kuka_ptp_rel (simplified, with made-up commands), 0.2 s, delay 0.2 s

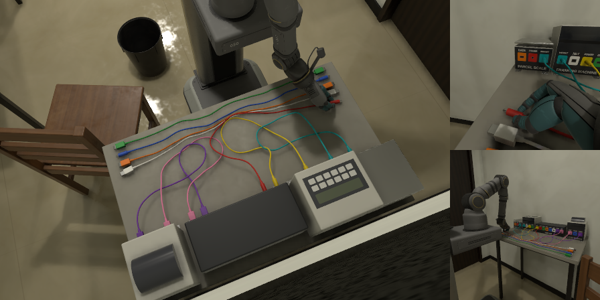R joints 1 48 14 132 -13 -50 44, 437 174 11, 15 66 -74, 98 -22 0, 1, tips 14 28 104, 14 48 105, 5 37 57. Torso joints 576. Base. Camera 805 -277 974, -34 8 -94, 37 93 -5

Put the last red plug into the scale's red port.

PTP_REL {A1 1.03, A2 -2.85, A3 0.51, A4 2.07, A5 -2.99, A6 1.20, A7 0.74}
GRIP(0.0)
SET_thumb({thumb_x 0.6, thumb_y -3.9, thumb_z 1.2})
SET_index({index_x 0.0, index_y 3.4, index_z 1.3})
